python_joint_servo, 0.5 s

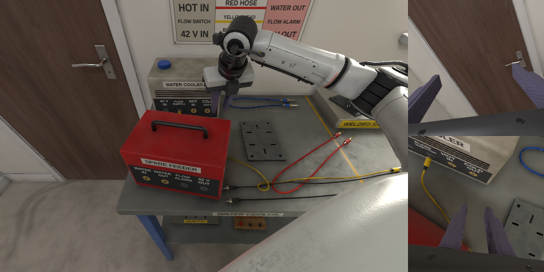R joints 72 55 -64 101 -114 92 55, 548 -324 990, 33 -8 -94, -25 -97 0, 30. L joints 79 70 -10 137 -108 90 28, 424 291 1395, 98 -13 -15, -17 -93 -31, 128. Torso joints 395. Base. Head -29 46. Camera 141 -39 1365, 61 -34 -72, -48 -87 0
right.servo_j([1.258, 0.966, -1.111, 1.763, -1.992, 1.601, 0.952])
right.gripper.move(0.030)
left.servo_j([1.371, 1.227, -0.182, 2.392, -1.882, 1.573, 0.487])
left.gripper.move(0.128)
torso.move(0.395)
base.move(0.000, 0.000, 0.000)
head.move(-0.506, 0.803)

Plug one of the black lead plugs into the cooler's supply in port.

right.servo_j([1.134, 1.432, -1.023, 2.029, -1.685, 1.387, 0.352])
left.servo_j([1.374, 1.226, -0.184, 2.393, -1.883, 1.576, 0.488])
